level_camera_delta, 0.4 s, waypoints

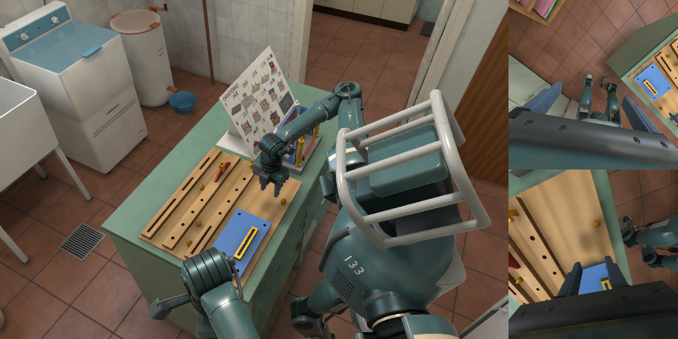R 47 973 773, 0 100 0, 83 0 -56, 42. L -73 708 243, 0 100 0, -6 0 100, 110. Base. Camera 1108, -1 75 66, 100 1 0

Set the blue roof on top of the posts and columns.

R424546357500488501500 L500500500
